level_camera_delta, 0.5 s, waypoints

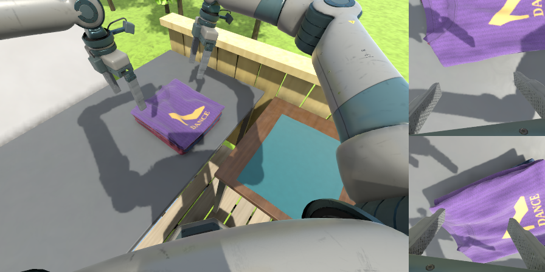R -37 403 634, -28 96 -9, 31 0 -95, 110. L -260 386 430, 0 100 0, 80 0 -60, 128. Base. Head -12 55. Camera 1419, 0 82 57, 100 0 0

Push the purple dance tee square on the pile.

R511512504480538515495 L500500500 B500500500 E499500
